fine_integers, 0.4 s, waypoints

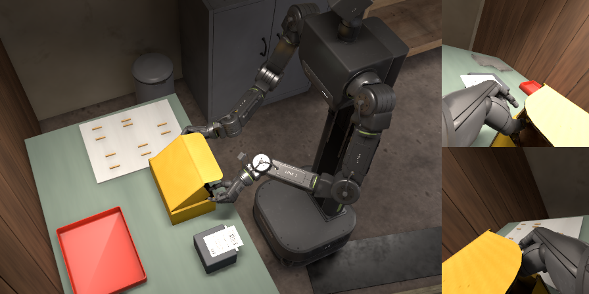R 607 -126 116, 86 36 -36, 39 -92 0, 0, tips 14 33 103, 15 45 105, 6 38 52, -8 36 47, -18 35 43. L 589 107 120, 81 -44 -39, -48 -88 0, 13, tips 12 -21 105, 13 -58 105, 6 -37 62, -9 -34 55, -18 -33 50. Base. Camera 934 845 1547, -26 -52 -82, -91 42 3
60705,-12590,11598,-23764,-4753,-16238,0,1353,3267,10344,1523,4525,10459,577,3755,5243,-845,3571,4678,-1798,3478,4267,58891,10720,12030,23383,-5922,15506,1338,1213,-2136,10453,1261,-5805,10525,553,-3663,6220,-855,-3383,5542,-1779,-3301,4991,0,0,0

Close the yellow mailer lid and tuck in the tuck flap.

60720,-12557,11588,-23700,-4760,-16282,15,1553,4467,9844,1523,3825,10159,573,3757,5321,-857,3593,4648,-1734,3384,4347,61348,14625,15102,23108,-8908,12026,1356,1224,-2169,10484,1265,-5835,10521,547,-3584,6242,-860,-3389,5600,-1753,-3276,4936,33,48,6
